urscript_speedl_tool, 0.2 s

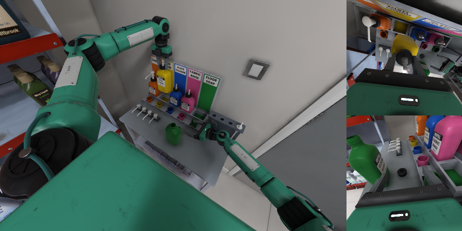R 113 648 448, -77 30 57, 59 0 80, 100. L -65 376 718, 0 100 -1, 86 0 -50, 44. Base. Camera 736, 0 76 64, 100 0 0

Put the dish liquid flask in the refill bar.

speedl(in_tool([0.000, 0.000, 0.000, 0.00, 0.00, 0.00]), a=5) # right
rq_move(23) # right
speedl(in_tool([0.123, -0.114, 0.074, -0.01, 0.00, -0.04]), a=5) # left
rq_move(166) # left
set_base([0.000, 0.000, 0.00])
